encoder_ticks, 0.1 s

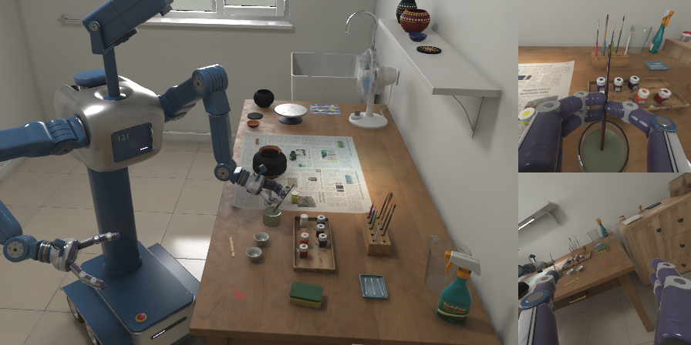R joints 143 69 104 54 -43 -34, 581 -312 174, 67 72 -14, 63 -67 -40, 126, tips 0 -75 146, 12 74 147, -12 74 147. L joints 129 -2 121 39 61 86, 606 345 116, 75 54 -39, 59 -81 0, 0, tips 0 9 130, 12 -6 132, -12 -8 130. Torso joints 642. Camera 1598 -669 1028, -65 58 -50, 66 75 1
3676,2835,3231,2657,1564,1666,126,0,-75,146,12,74,147,-12,74,147,3519,2024,3428,2493,2743,3031,0,0,9,130,12,-6,132,-12,-8,130,642

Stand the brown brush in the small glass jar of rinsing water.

3675,2835,3231,2658,1564,1665,126,0,-75,146,12,74,147,-12,74,147,3519,2024,3427,2494,2742,3030,0,0,5,129,12,-2,131,-12,-8,132,642
